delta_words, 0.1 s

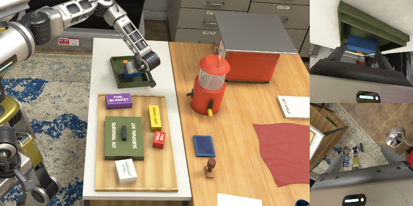R -264 963 671, 0 100 0, -48 0 -87, 110. L 21 1124 1466, -31 71 64, -90 0 -44, 87. Base. Camera 1162, 7 66 75, 99 -11 0

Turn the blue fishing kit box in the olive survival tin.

L right 0 tipaway 0 close 12 B500500500
